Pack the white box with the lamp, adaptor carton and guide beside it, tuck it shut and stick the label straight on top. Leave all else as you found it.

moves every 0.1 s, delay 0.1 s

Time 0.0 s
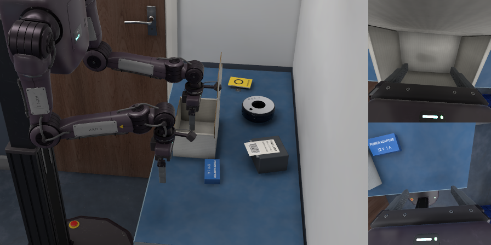C537 R487802589500600500486500401110e396753580 L512816676500600500486500401110e422752691

R499499500 L499499500
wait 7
R500501499498498498482 L497488500
R500502498495495495500 L495477501500500499500
R500502496493492492500 L492471502499498494500
R501502495492490490500 L488472502498496488500
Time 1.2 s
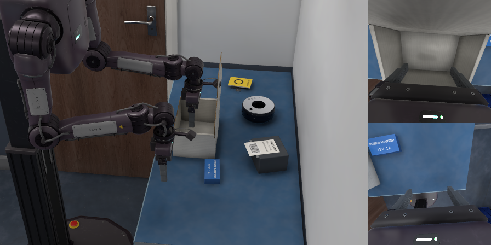C537 R487803589505600495492495400092e394752574 L511809677502600500487500401110e418752692

R501502495491489490500 L486480502498495485500
R501503496490489490500 L486488503497495483500
R503502496490489489500 L487493503497494483500
R503502496491489489500 L487494504497493483500
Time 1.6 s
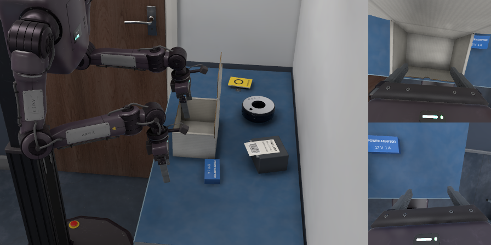C537 R488804587522596483506481402092e394748556 L505802678525597497494498400110e400752695

R503502497491489490500 L484493505498492484500
R503502497491488490500 L479491507499490487500
R502502497491488490500 L475489510500488494500
R501503497492487490500 L472488512501486501500
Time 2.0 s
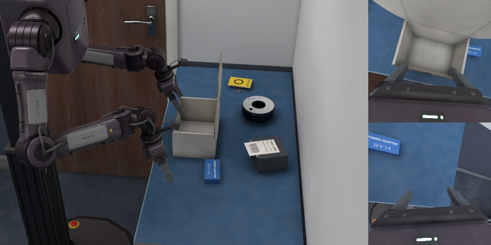C537 R490805585540588475519465408092e403739538 L497798680545589500508496400110e384746703

R502504497493486492500 L472488511501485507500
R502504497494485493500 L472489510501485511500
R501504497495484494500 L470488509500485511500
R501505496496484496500 L468487509499485509500
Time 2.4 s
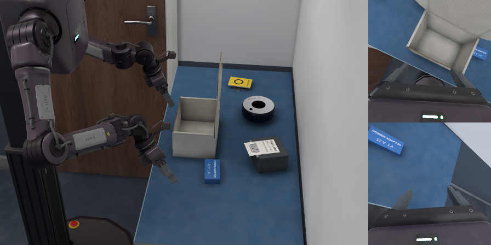C537 R491807583556579477533453418092e410730529 L485793685534593510530499405110e393742726

R501505496499483498500 L471488507498487506500
R500506496501482500500 L477491504499490504500
R499506495502483503500 L487495501500495503500
R500506495503483505500
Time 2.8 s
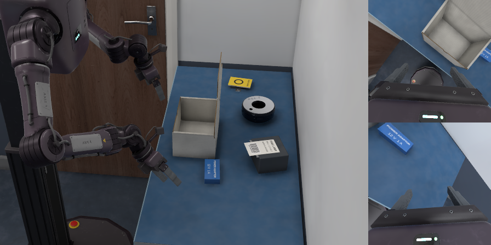C537 R492810581562578491552451430092e407724523 L474788687525596513546500411110e400736738

R501506495505484506500e501485488
R500506495505484508500
R499505495505485509500
R499504496505485508500 L498499501
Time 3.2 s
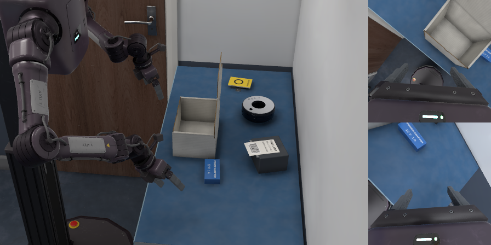C537 R492813579553584511572461443092e408718519 L474788687524596513546500411110e400736738

R499504495504484508500
R499504496504484508500
R501504495504485508500
R501504495503484508500
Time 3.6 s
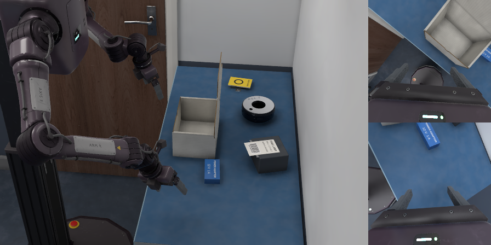C537 R492815577538588528588474460092e412716519 L474788687524596513546500411110e400736738

R501503495503484508500
R501502495503484508500
R502501495502484507500
R503501495501484507500
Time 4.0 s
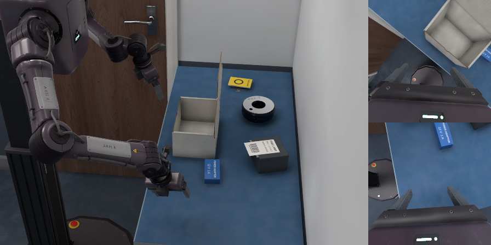C537 R493816574517590540598488485092e421717521 L474788687524596513546501411110e400736738

R502502494501483507500
R502501494502484507500
R501501496501487506500
R501500497501491504500
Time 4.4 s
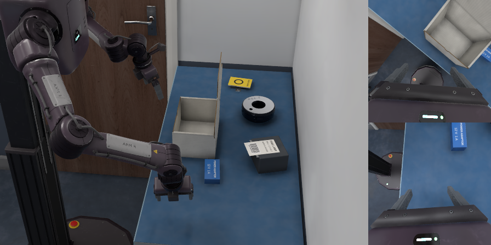C537 R495817571500590544600497506092e433716528 L474788687524596513546501411110e400736739

R500499498500496502500
hold
hold
hold
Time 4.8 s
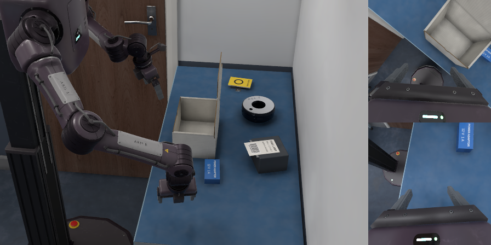C537 R495817571495590544599500512092e436716529 L474788687524596513546500411110e400736739

hold
hold
R499499501
hold
R498499501
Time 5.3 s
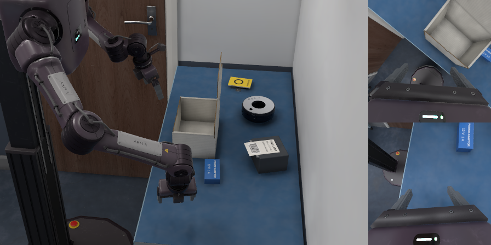C537 R495817571495590544599500511092e436716529 L474788687524596513546501411110e400736739

hold
hold
hold
B501503499
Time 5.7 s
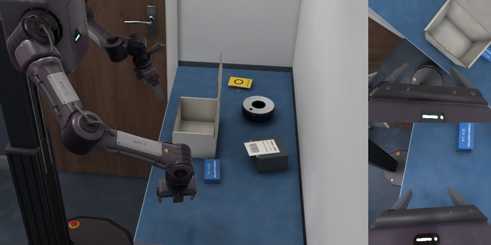C537 R495817571495590544599500511092e436716529 L474788687524596513546500411110e400736739

B505510496
B510520493
B515531489
B519541486
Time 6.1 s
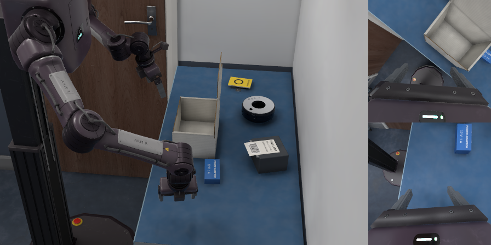C537 R498817575496590544600500509092e439716536 L479788692525596513544501410110e407737745

B523548483
B525553481
B527556480
B528557480
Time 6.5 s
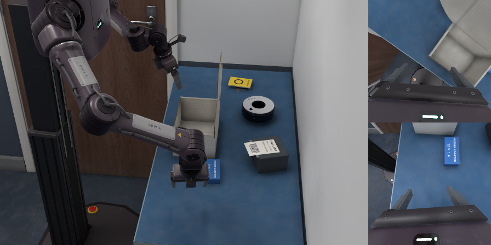C537 R509817591498590544600500504092e447716554 L497788709525596511539500408110e427736765

B527556480
B525553481
B523549482
B520542485
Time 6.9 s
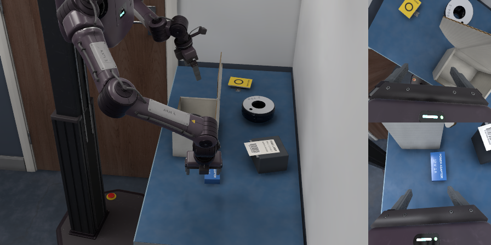C537 R521817606501590544600500498092e456716573 L516788724526596510534500406110e450736785

B516533488
B511523492
B506513495
hold
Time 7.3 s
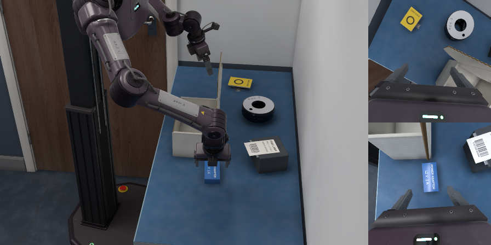C537 R527817613502590544600500495092e461716581 L525789731526596509531500405110e461736794

hold
hold
hold
hold
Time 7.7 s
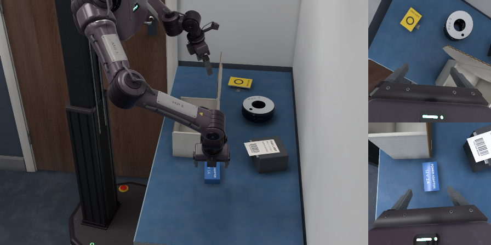C537 R525817612502590544600500495092e461716581 L524788730526596509531501405110e460736793

hold
hold
hold
hold
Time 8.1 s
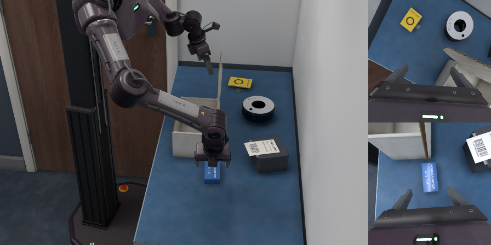C537 R526817612502590544600500495092e461716581 L525788730526596509531500405110e460736793

hold
R499501501 L499501500
R500507501e502508501 L500508501e500510498
R499515501e502516501 L500515501e501518499
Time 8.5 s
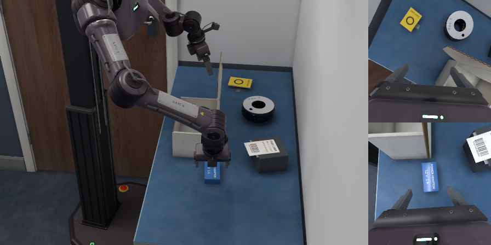C537 R526819612502590544600500495092e461718581 L525790730526596509531500405110e460738793

R499518501e501520501 L499518501e502521500
R499515500e501517501 L499515501e502517499
R499508500e502510501 L499509500e501511499
hold
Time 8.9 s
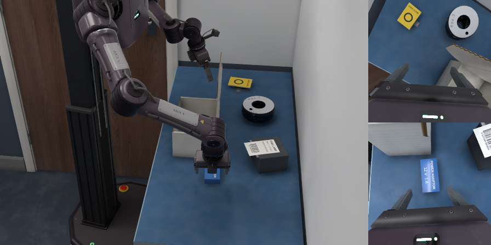C537 R526826612502590544600500495092e461725581 L525796730526596509531501405110e461744793

hold
hold
R499500501
L499500501500500500492
L497501506501501498500
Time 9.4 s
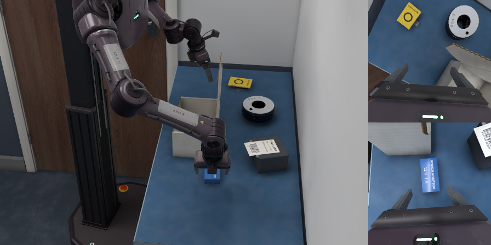C537 R526826612502590544600500495092e461724581 L525796730526596509531501405110e460744793

L493503513502503495500
L489505522503506492500
L486508531505508488492
L488510537507509486492e449468514
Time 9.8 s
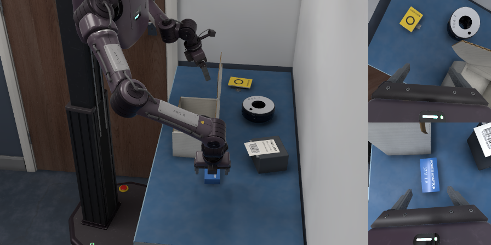C537 R526826612502590544600500495092e461724581 L522798737535593510525502403097e448737798

L493511539507510487492e459460517
L506514537506510489492e480465518
L524517533504508492492
L538518527501505496492
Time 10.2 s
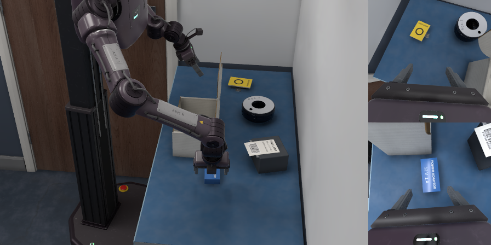C537 R526825612502590544600500495092e461725581 L524805755554583512510508401081e438724805

L544517521500503500491
L546515513499503503500
L546513506499503505500
L545510497499504507500
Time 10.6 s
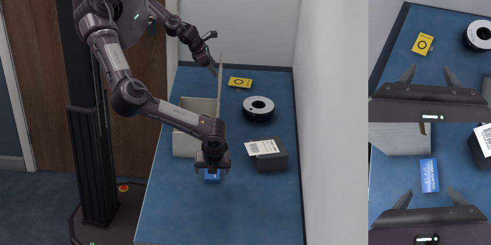C537 R526826612502590544600500495092e461725581 L542812761553585510506508400072e444733801

L545508488499505509500
L543505478499506511500
L539502470499508513500
L533499463499509514500
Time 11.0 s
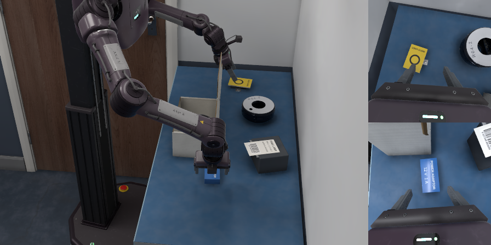C537 R526826612502590544600500495092e461725581 L562815755540591505497507400072e463751783

L529496459499510515500
L526494457500510515500
L526493456500510515500
L523493461499509513500
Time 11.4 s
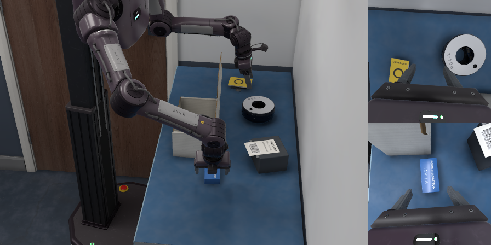C537 R526826612502590544600500495092e461724581 L577814734516599500480503402072e488757757

L517494471499506510500
L509496483500504506500
L503497494
hold
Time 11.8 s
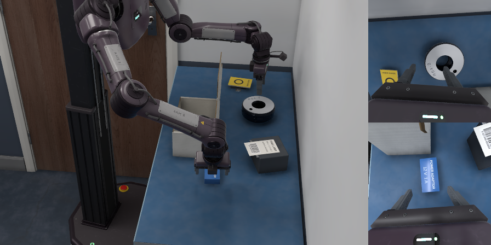C537 R526826612502590544600500495092e460724581 L582812725506600498473500404072e499753748

hold
hold
hold
hold
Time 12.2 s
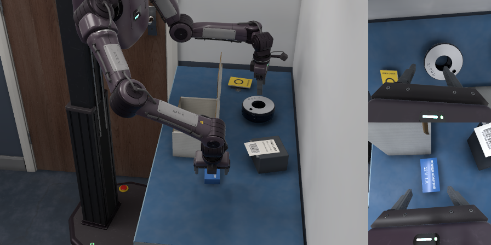C537 R526826612502590544600500495092e461724581 L582812725506600498473500404072e499753748

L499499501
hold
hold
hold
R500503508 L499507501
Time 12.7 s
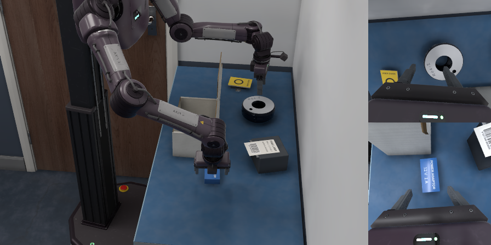C537 R526826612502590544600500495092e461724581 L582812725506600498473500404072e499753748

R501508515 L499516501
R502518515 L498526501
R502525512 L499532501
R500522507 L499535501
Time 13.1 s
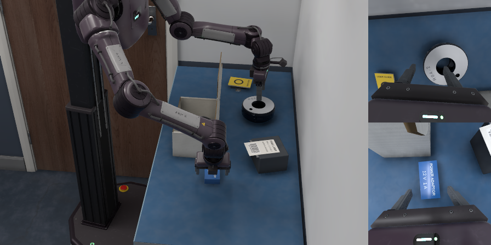C537 R527833618502590544600500495092e464729585 L582823725506600499473500404072e500752754

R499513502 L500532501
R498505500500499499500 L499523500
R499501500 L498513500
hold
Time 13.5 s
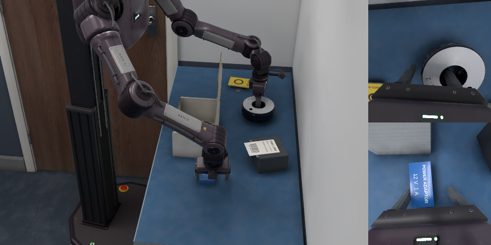C537 R527837618502590544600500496092e465730587 L582835726506600499473500404072e502751755

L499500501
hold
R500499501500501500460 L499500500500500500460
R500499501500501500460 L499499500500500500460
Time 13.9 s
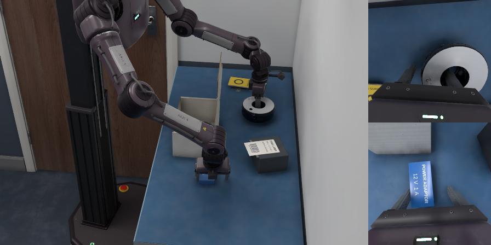C537 R527837618502590544600500495092e465730588 L582835726506600499473500404072e502751755

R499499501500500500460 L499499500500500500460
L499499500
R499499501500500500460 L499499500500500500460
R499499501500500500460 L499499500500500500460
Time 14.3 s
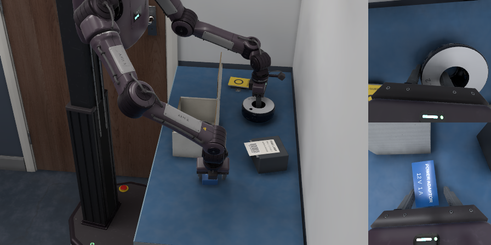C537 R527837618502590544600500496058e465730588 L582835726506600499473500404040e502751755

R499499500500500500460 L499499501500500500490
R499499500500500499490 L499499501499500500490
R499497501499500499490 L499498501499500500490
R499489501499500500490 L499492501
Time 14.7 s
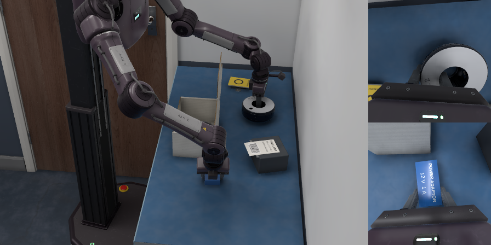C537 R527837618502590544600499496054e465730587 L582835726506600498473500404040e502751755

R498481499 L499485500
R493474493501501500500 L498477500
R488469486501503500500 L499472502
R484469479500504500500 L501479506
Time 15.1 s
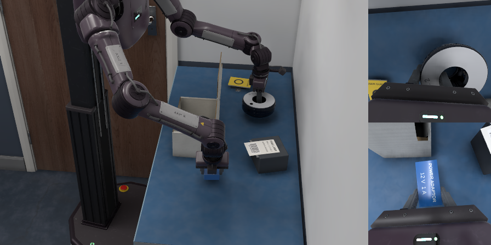C537 R525826615503590544600500493054e458725580 L583826726506600498473500404040e500752755

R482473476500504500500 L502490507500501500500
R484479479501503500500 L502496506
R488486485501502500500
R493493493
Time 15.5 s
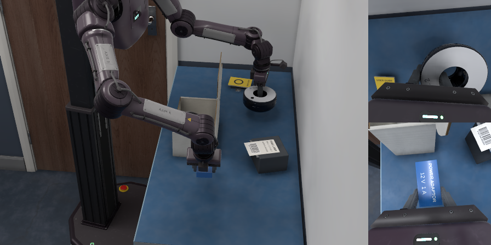C537 R518817605506590544599500488054e449719573 L584824728506600498472500404040e501752755

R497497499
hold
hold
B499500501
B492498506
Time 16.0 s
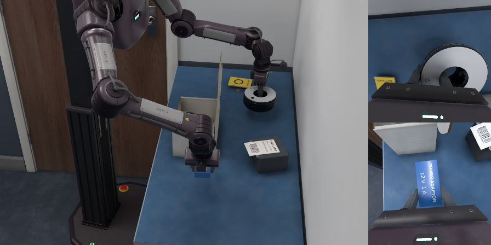C537 R518817605505590544599500488054e448719573 L584824728506600498472500404040e501752755

B478495515
B463491526
B452488533
B447487536
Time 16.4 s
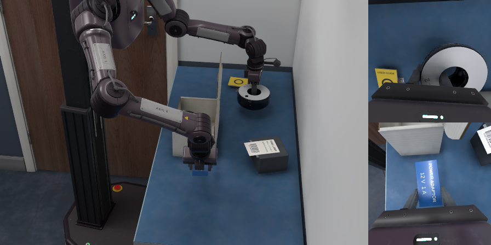C537 R510817613502590544600500496054e441719575 L567824740506600499479500402040e481752761

R497499499500501500500 B448487536
B455488532
B466491524
R505501500 B481495514
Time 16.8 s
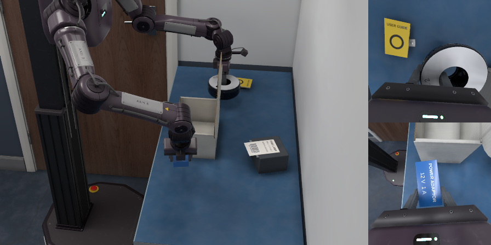C537 R496816621499590544600499504054e434719578 L541823752507600499488500401040e455751766

hold
hold
hold
hold
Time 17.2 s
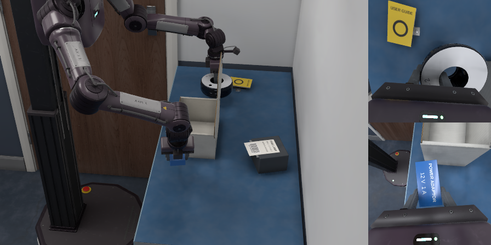C537 R497817622497590544600500505054e433719578 L540824754506600499490500401040e454751766

hold
hold
hold
hold
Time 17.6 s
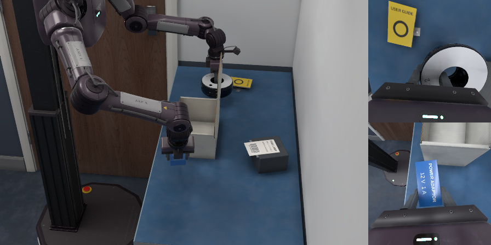C537 R495817622498590544600500505054e433719577 L538823754506600499490500401040e453752766

hold
hold
L491492494
L483485487
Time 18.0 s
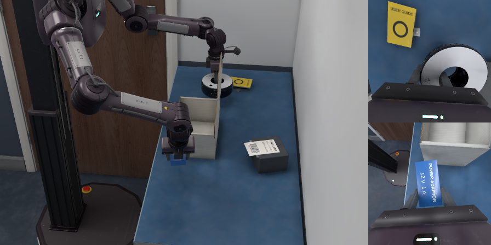C537 R496817622498590544600500505054e433719578 L539823754506600499490500401040e452752765

L476477480
L471472474
L470472470500501500500
L472474468
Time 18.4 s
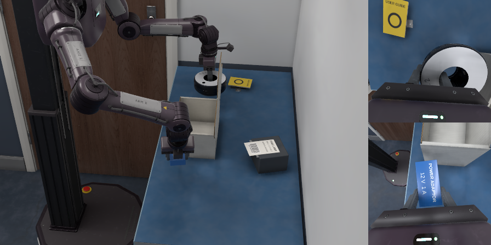C537 R496817622498590544600500505054e433719578 L528813744507600499489500401040e441758751

L476477464e481503459
L480480458e484500469
L486485454e491499482
L492489452500501501500e497499494
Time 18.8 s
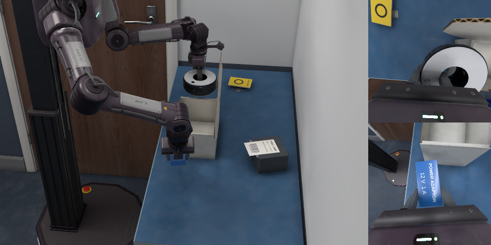C537 R496817621498590544600500505054e433719578 L518804727507600499489500401040e434759738

L496493451e503499499
L498495451
L498497450499501499500
L497498452
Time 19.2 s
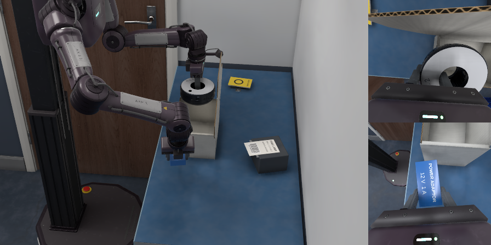C537 R496817622498590544600500505054e433719578 L517801705506600500488501401040e436758737

L497498462e511497498
L498499473e508498499
L498499487
L499499497
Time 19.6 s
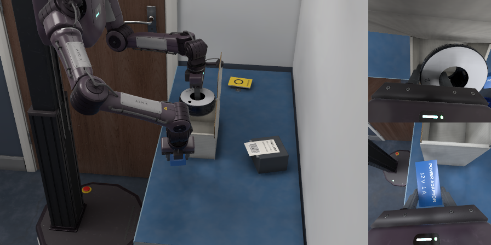C537 R496817621498590544600500505054e433719578 L516801689506600500487501401040e439757736

hold
hold
L499508501
L499518501
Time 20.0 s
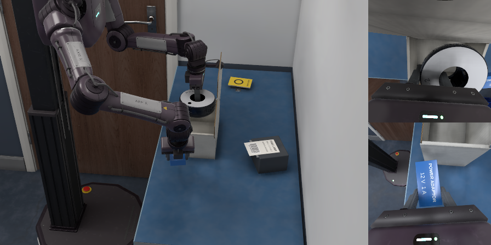C537 R496817622498590544600500505054e433719578 L516802689507600499487500401040e439757737

L500529501
L501537501
L500541502
L500540502
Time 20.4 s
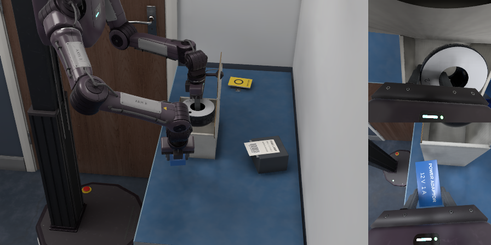C537 R496817622498590544600500505054e433719578 L517816689506600500487501401040e443757743

L500536502
L499532501
L499523501
L499513501499500500518
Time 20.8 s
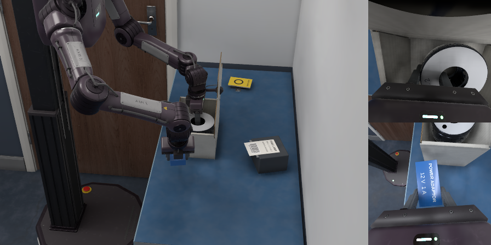C537 R496817622498590544600500505054e433719578 L517832689506600500487501401040e447756745

L499505501
hold
hold
hold
